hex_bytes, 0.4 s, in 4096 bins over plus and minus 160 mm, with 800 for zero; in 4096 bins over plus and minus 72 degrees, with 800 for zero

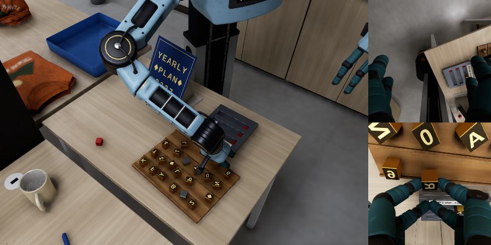R 113 786 556, 25 90 35, -82 0 58, 16, tips 19 -16 130, 19 17 131, -19 5 127, -19 -6 127. L 442 475 580, 0 100 0, -88 0 -48, 112, tips 19 66 131, 19 -66 131, -19 -66 131, -19 66 131. Base. Camera 836, 0 75 67, 100 0 0

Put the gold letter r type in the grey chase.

64C8EA7D46C18115DFFD28007EF80380081E80D8008188028007EC804800800800800800800000800800800800800800800800800800800800800800800
